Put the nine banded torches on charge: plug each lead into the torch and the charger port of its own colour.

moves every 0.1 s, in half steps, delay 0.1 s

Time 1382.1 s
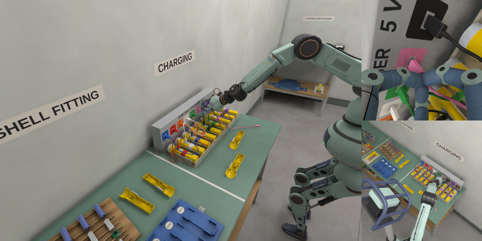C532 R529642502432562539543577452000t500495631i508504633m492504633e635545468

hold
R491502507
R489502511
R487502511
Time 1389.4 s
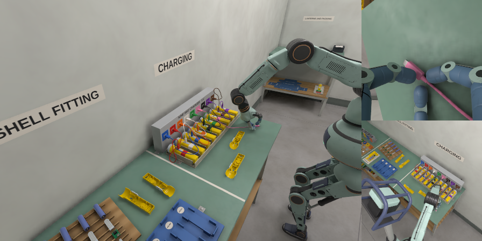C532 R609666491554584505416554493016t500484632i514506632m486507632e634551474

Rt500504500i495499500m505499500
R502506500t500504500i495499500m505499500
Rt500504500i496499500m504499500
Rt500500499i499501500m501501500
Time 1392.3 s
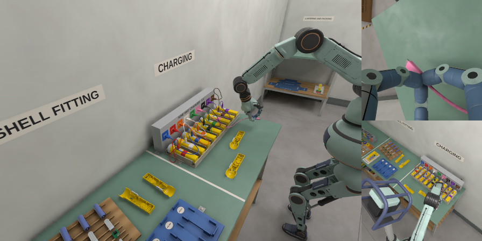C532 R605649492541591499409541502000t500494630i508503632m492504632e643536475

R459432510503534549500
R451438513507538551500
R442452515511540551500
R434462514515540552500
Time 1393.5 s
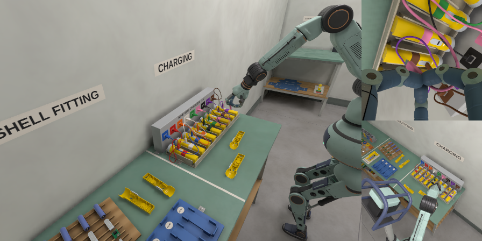C532 R568632501460585533437448557000t500494630i508503632m492504632e656520468

R449502513520518522500
R438506516524518522500
R432522520520506520500
R436540522515490515500
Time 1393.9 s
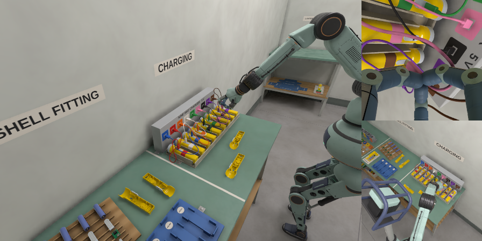C532 R554634505452573549451431554000t500494630i508503632m492504632e647528466

R458542522507482509500
R481534514504480504500
R491526509502484502500
R495520506500490500500
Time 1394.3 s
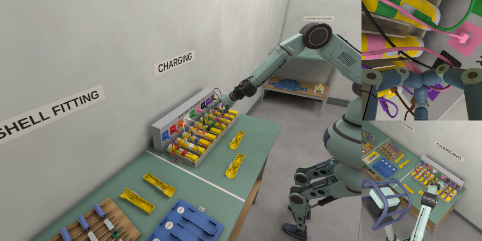C532 R548641508443569545448428545000t500494630i508503632m492504632e643534469

R498510502
hold
R500500500
hold
R500502500
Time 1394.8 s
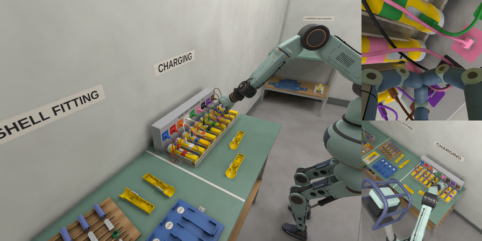C532 R548643508442569543447428544000t500494630i509503632m492504632e642536470

R500506496500502502500
R501510492498506502500
R500510496
R500508502
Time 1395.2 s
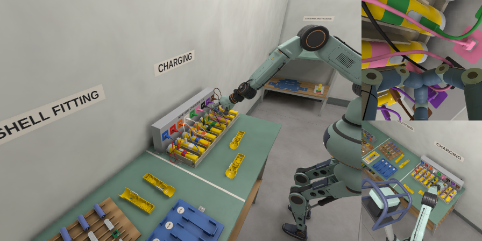C532 R548645507442569544449428546000t500494630i509503632m492504632e641537470

R499506506
R497506508
R497508508
R497508508
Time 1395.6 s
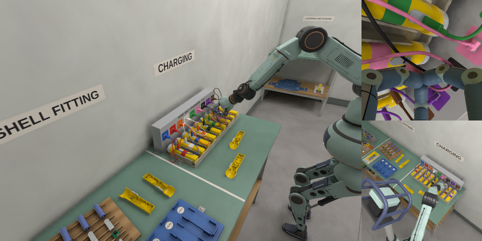C532 R547646508442569544449428546000t500494630i509503632m492504632e640538470

R500510504
R500514498
R500512498
hold
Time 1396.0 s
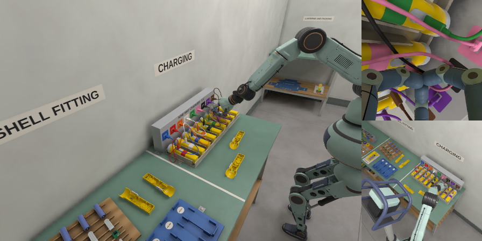C532 R547647509442569544449427546000t500494630i508504632m492504632e640539471

R500510500
hold
hold
hold
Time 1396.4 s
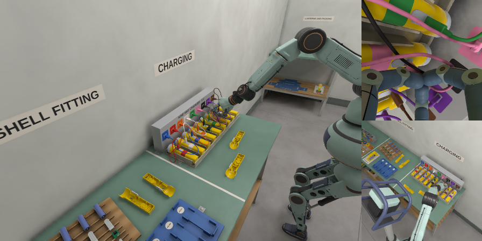C532 R547648509442569544449427546000t500494630i508504632m492505632e640539471

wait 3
R500512500
R500518502
R500520502
R500522500
R500524500
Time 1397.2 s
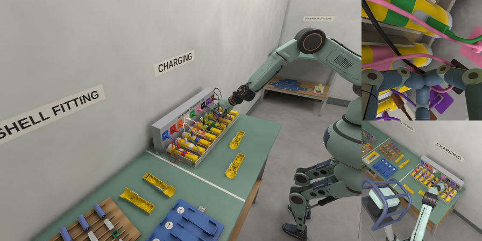C532 R547648509442568544449427546001t500495630i509505632m492506632e639540471

R500526500
hold
hold
R498514502
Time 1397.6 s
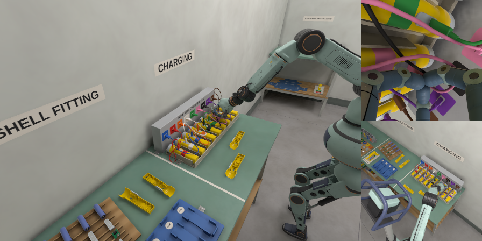C532 R547649509442568545450427546001t500495629i509506632m492507632e639541471

R500506502
R500500502
R498494502
hold
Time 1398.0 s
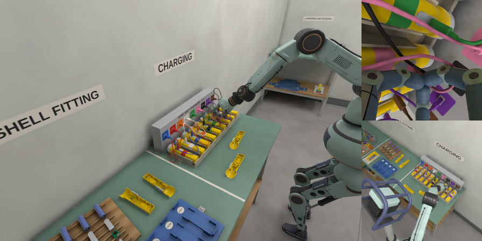C532 R547649509442569544449428546000t500495630i509505632m492506632e639540471

R500496500
hold
R500498500
hold
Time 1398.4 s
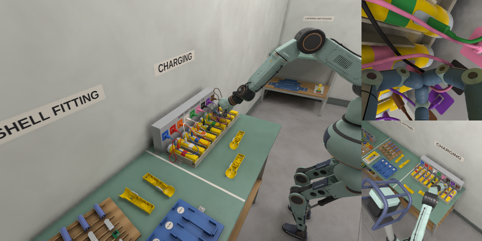C532 R547648509442569544449428546000t500494630i508504633m492505632e639540471

hold
hold
hold
hold
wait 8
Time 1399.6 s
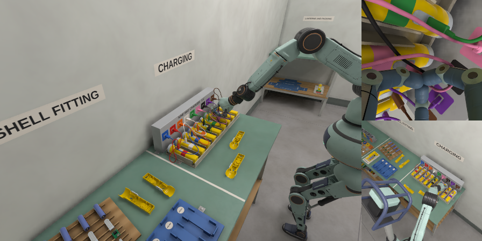C532 R547648509442569544449428546000t500494630i509504633m492504632e639540471

hold
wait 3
Rt500506497i488494491m512493491
hold
hold
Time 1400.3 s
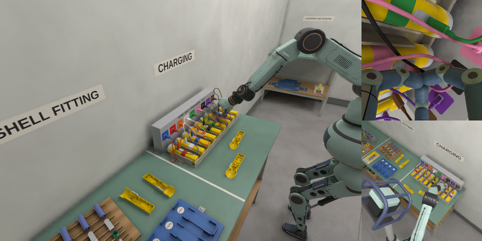C532 R547648509442569544449428546000t500494630i509504633m492504632e639540471

Rm511494491
Rt500501498i493498494m506497494
Rt500493501i501502498m498501498
Rt500490502i506505500m493504500
Ri507506501m493505501
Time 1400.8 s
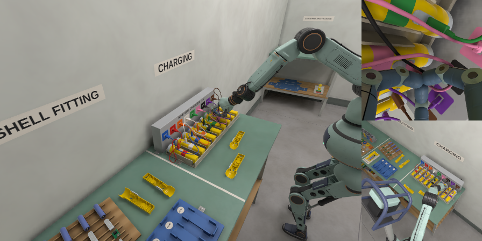C532 R547648509442569544449428546004t500490631i509504632m491504631e639540471

Rt500495501i506504501
hold
Ri502501500
R502496498
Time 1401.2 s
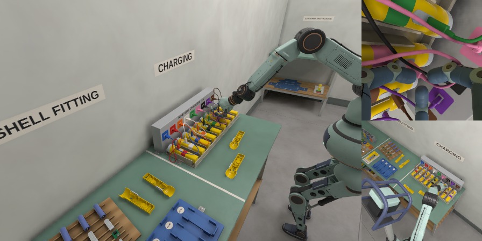C532 R547648509442569544449428546018t500483632i515508632m485509633e639540471

R513484491
R524472480
R535460471
R541452468i499500500
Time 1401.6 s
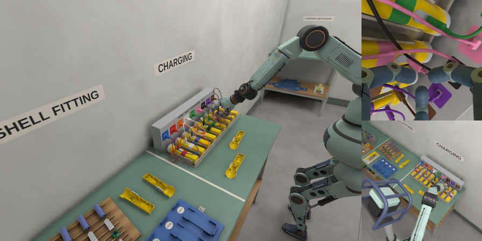C532 R550645507442569544449427546019t500483632i516509632m485509633e642536470

R543448466
R543450468
R537458471
R528468479
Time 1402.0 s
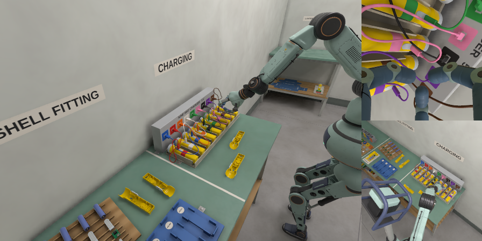C532 R559634500442569544449427546019t500483632i515509632m485509633e651524465

R515484489
hold
hold
hold
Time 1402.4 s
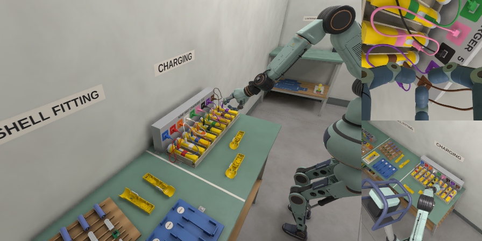C532 R563629497442569544449428546019t500483632i515509632m485509633e655520464

R515488495498504498500t500491500i507504500m493504500
R531476493495506493500t500484503i518510507m483510506
R541470492491508489500t500479511i527515514m478513512
R543470492489510489500t500467513i530517512m469518512
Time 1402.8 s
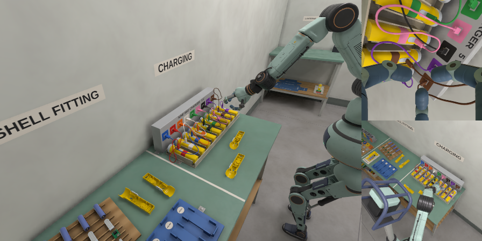C532 R566627496445571544448430549035t500474633i522513634m478513635e658517463

R545470494487514487500t500465509i532519506m470517507
R547468494485514485500t500461503i526515502m471516503
R549468497483516484500i520512500m478512500
R552470499482518482500t500486499
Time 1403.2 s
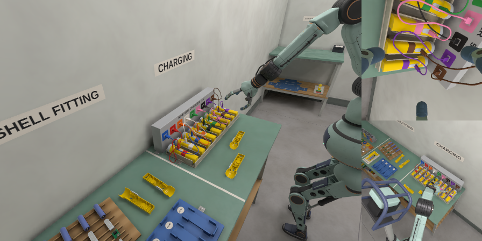C532 R577620494456580541447440560121t500432647i560535647m441534648e667510462

R558470504478520480500
R566470506474522477500
R577468513468526477500
R582468520464530476500
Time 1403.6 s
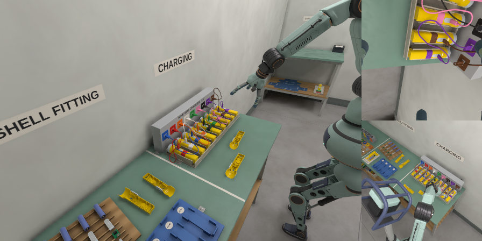C532 R590614494474591533450458576142t500418646i571541647m428541647e676505462

R586472526460530476500
R587478530458530476500
R585480534460528480500
R587480534461526484500
